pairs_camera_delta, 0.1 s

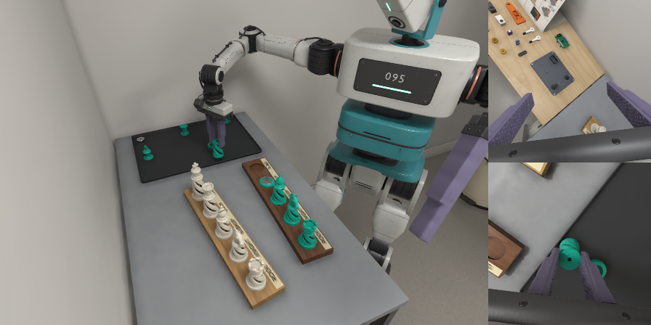R -101 -78 1102, 1 79 62, -79 -37 48, 35. L 260 98 331, -41 89 21, -91 -39 -13, 128. Camera 1506, -1 -79 -62

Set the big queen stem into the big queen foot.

R: position x=+26 y=-8 z=-36 rotation rx=+0.1 ry=+0.1 rz=-0.1 grip=-35 | L: position x=+0 y=+0 z=+0
